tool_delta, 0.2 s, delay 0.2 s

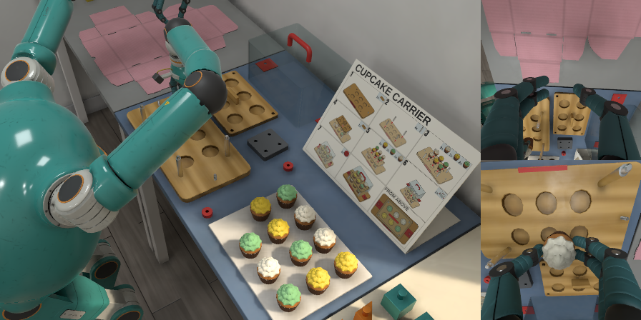R -164 922 1092, -1 100 0, -52 0 85, 41, tips 0 -33 145, 12 25 146, -12 25 146. L -224 843 1431, -1 100 0, 86 1 52, 37, tips 0 28 146, 12 -26 147, -12 -26 147. Base. Camera 1044, -1 73 69, 100 1 0

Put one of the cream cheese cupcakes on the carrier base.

R491547546499500491485t500504499i500497499m500496499 L500500500t500500500i500500500m500500500
